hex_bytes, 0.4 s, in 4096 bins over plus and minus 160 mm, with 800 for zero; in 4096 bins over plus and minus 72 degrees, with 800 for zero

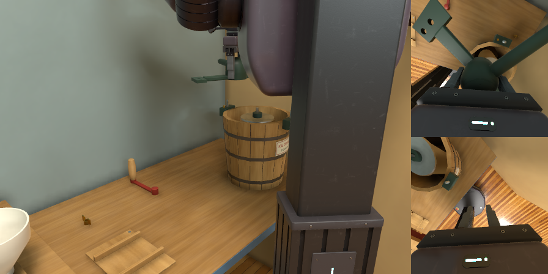R 386 183 988, 0 100 0, 100 0 7, 30. L 98 175 1104, 0 100 -1, 46 0 89, 72. Base. Camera 573, -1 34 94, 100 2 0

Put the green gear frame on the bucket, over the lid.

80080C802800800800B955F1A4EA4D805809C8B77F800800800
